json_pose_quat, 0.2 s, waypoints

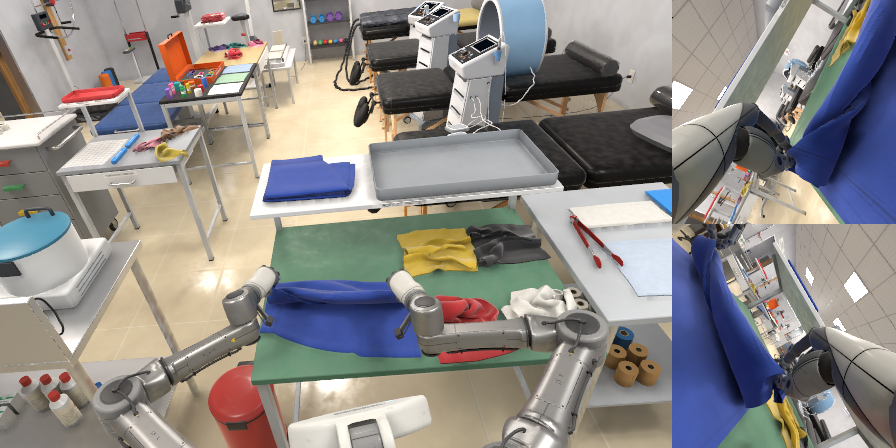R 681 -154 120, 63 -19 -75, 73 47 49, 0, tips 19 49 132, 24 64 134, 4 54 136, -11 54 131. L 779 248 103, 61 13 -78, -70 54 -46, 0, tips 17 -44 134, 24 -60 135, 7 -54 137, -11 -51 131. Base. Camera -248 0 1028, 82 1 -57, -5 -99 -10
{"right": {"position": [0.681, -0.154, 0.120], "rotation": [0.339, 0.506, 0.787, 0.095], "gripper": 0.000, "thumb": [0.019, 0.049, 0.132], "index": [0.024, 0.064, 0.134], "middle": [0.004, 0.054, 0.136], "ring": [-0.011, 0.054, 0.131]}, "left": {"position": [0.779, 0.248, 0.103], "rotation": [0.314, -0.468, 0.820, -0.101], "gripper": 0.000, "thumb": [0.017, -0.044, 0.134], "index": [0.024, -0.060, 0.135], "middle": [0.007, -0.054, 0.137], "ring": [-0.011, -0.051, 0.131]}, "base": [0.000, 0.000, 0.000]}

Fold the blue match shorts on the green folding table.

{"right": {"position": [0.665, -0.154, 0.107], "rotation": [0.332, 0.507, 0.792, 0.076], "thumb": [0.022, 0.078, 0.116], "index": [0.023, 0.050, 0.129], "middle": [0.006, 0.040, 0.129], "ring": [-0.011, 0.055, 0.132]}, "left": {"position": [0.764, 0.247, 0.095], "rotation": [0.312, -0.468, 0.821, -0.098], "thumb": [0.020, -0.060, 0.128], "index": [0.023, -0.051, 0.132], "middle": [0.006, -0.045, 0.132], "ring": [-0.011, -0.052, 0.132]}}
